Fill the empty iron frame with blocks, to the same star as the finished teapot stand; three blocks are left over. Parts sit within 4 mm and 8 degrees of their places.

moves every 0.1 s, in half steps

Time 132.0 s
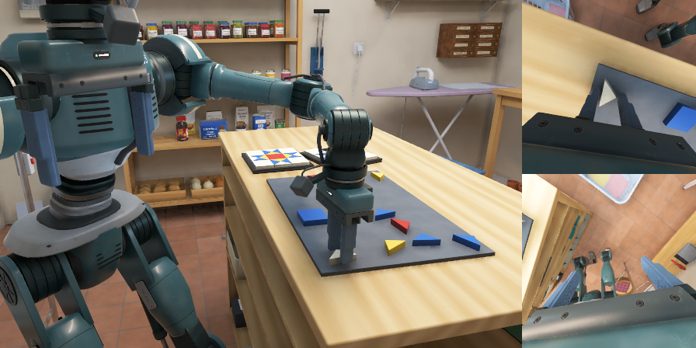C520 R455534356500600501445500416110e389491324 L531589403499600500471500596034e527534478

L498500500500500500484
hold
L500500500
hold
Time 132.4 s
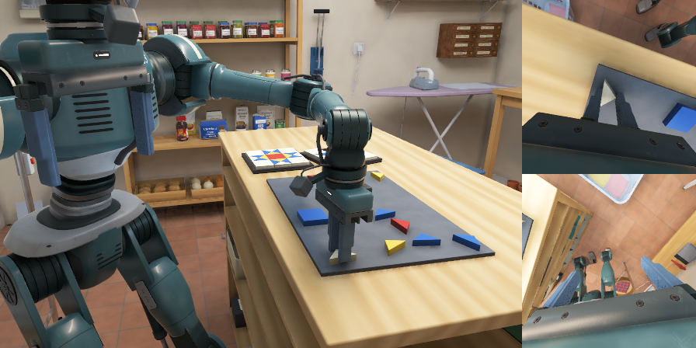C520 R455534356500600501445500416110e389491324 L531589403499600500471499596025e527534478

hold
L500500500500500500493
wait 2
L500488500
L502476504500498500500
L505468527500484500500
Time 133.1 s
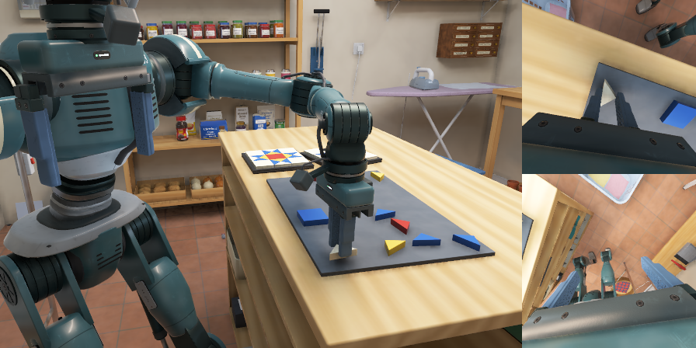C520 R455534356500600501445500416110e389491324 L531586403500600500470500595025e527533478

L508468555500468500500
L513474592500448500500
L514480616500434500500
L517486627500428500500e493490624
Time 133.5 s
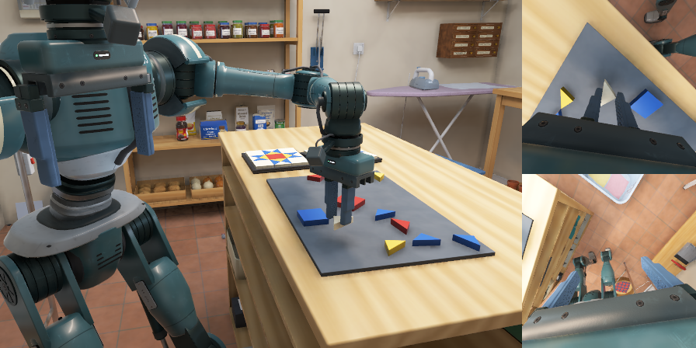C520 R455534356500600501445500416110e389491324 L534581423500600500435500576025e528531495

L517490629500426502500e483486623
L517494631502424502500
L517496631502424502500
L517494629500426500500
